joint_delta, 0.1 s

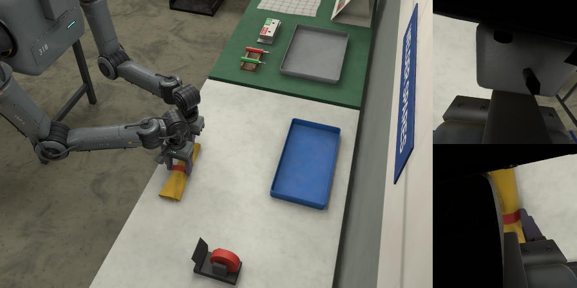R joints 10 -7 -25 85 -16 -97 -48, 439 -16 878, 0 0 -100, 100 0 0, 60. L joints 4 -3 -18 95 -10 -101 -62, 433 93 891, 0 0 -100, -100 0 0, 2. Torso joints 556. Base. Camera 877 -824 1976, -24 64 -73, 94 35 -1

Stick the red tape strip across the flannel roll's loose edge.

R492508498531498492502507 L500500500500500500500519
